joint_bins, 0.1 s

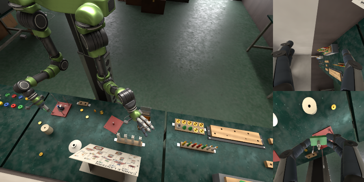R joints -5 -7 119 39 -98 113, 416 -126 204, 1 -1 -100, -14 -99 1, 40, tips 0 -29 145, 12 28 147, -12 28 147. L joints 60 -5 132 -1 -85 0, 339 664 411, 49 86 -14, -7 -12 -99, 126, tips 0 75 145, 12 -74 147, -12 -74 147. Torso joints 732. Base. Camera 618 694 1176, -54 -21 -81, -40 92 3

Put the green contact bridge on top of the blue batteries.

131 118 127 127 124 106 51 128 128 128 128 128 128 128 128 128 128 128 128 128 128 128 255 128 128 128 128 128 128 128 128 128 128 128 128 128
